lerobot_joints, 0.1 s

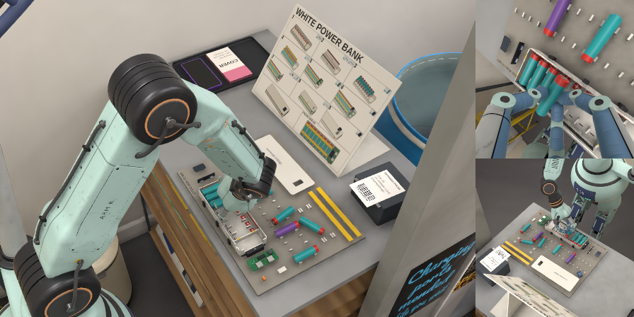R joints -4 22 123 52 36 47, 381 144 59, 0 47 -88, 3 -88 -47, 13, tips 0 -19 146, 8 9 143, -8 9 143. Torso joints 275. Base. Camera 40 -531 1062, 32 59 -74, 88 -48 0
{"j1.pos": -3.6, "j2.pos": 22.5, "j3.pos": 123.5, "j4.pos": 51.8, "j5.pos": 36.2, "j6.pos": 46.7, "grip.pos": 9, "thumb_x.pos": 0.0, "thumb_y.pos": -19.2, "thumb_z.pos": 146.2, "index_x.pos": 8.3, "index_y.pos": 9.1, "index_z.pos": 143.2, "middle_x.pos": -8.2, "middle_y.pos": 9.0, "middle_z.pos": 142.7, "t1.pos": 274.7, "forward.pos": 0.0, "left.pos": 0.0, "turn_left.pos": 0.0}

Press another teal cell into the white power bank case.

{"j1.pos": -3.3, "j2.pos": 23.3, "j3.pos": 124.1, "j4.pos": 54.0, "j5.pos": 36.0, "j6.pos": 44.0, "grip.pos": 0, "thumb_x.pos": 0.0, "thumb_y.pos": -9.1, "thumb_z.pos": 142.0, "index_x.pos": 5.4, "index_y.pos": 3.5, "index_z.pos": 139.7, "middle_x.pos": -5.1, "middle_y.pos": 2.7, "middle_z.pos": 139.8, "t1.pos": 274.7, "forward.pos": -0.1, "left.pos": -0.1, "turn_left.pos": 0.0}
